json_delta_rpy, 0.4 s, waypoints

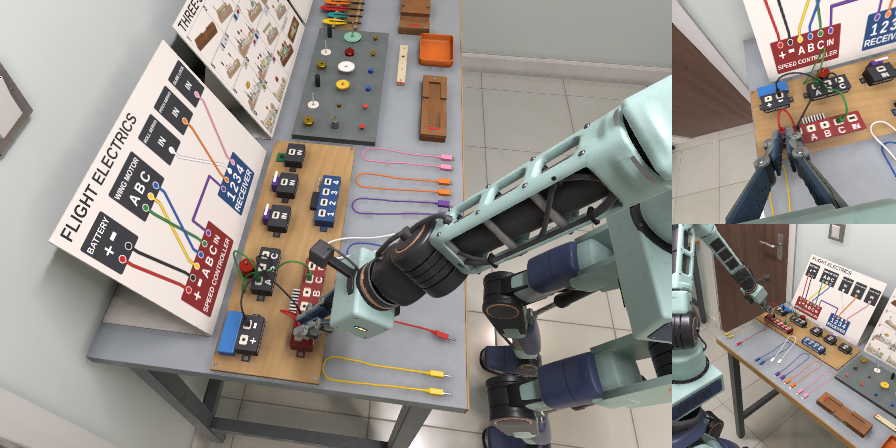R 566 190 77, 54 -1 -84, 0 -100 1, 8. Base. Camera 478 473 764, 8 -57 -82, -99 -13 -1

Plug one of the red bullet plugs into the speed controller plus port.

{"arm": {"grip": 0.00}, "base": {"forward": 0.1, "left": 0.0, "turn_left": 0.0}}
